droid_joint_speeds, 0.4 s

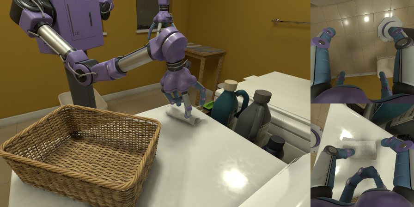R joints 47 2 70 61 -134 108, 754 -238 63, 18 16 -97, 57 -82 -3, 70, tips 0 -45 179, 84 0 179, 0 45 179, 26 0 114. L joints -6 132 121 -76 76 -87, 444 406 227, 0 0 -100, 0 -100 0, 195, tips 0 110 179, 110 0 179, 0 -110 179, -110 0 179. Camera 870 -865 427, -31 82 -48, 93 36 1

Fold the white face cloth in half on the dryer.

[0.07, 0.07, -0.12, 0.26, -0.05, -0.63, 0.64, 0.000, 0.000, 0.000, 0.000, 0.000, 0.000, 0.000, 0.000, 0.000, 0.000, 0.000, 0.000, 0.00, 0.00, 0.00, 0.00, 0.00, 0.00, 0.00, 0.000, 0.000, 0.000, 0.000, 0.000, 0.000, 0.000, 0.000, 0.000, 0.000, 0.000, 0.000]
